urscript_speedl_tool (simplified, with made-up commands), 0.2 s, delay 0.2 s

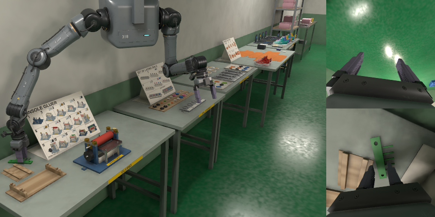R -748 877 1375, 0 100 1, 4 -1 100, 37. L 259 577 1551, 24 94 -26, 88 -9 46, 94. Base. Camera 908, 1 38 92, 100 -2 0

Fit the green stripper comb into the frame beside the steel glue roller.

right: speedl(in_tool([0.000, -0.002, 0.015, 0.00, 0.00, 0.00]), a=5)
right: rq_move(156)
left: speedl(in_tool([0.000, 0.000, 0.000, 0.00, 0.00, 0.00]), a=5)
left: rq_move(0)
set_base([0.000, 0.000, 0.00])
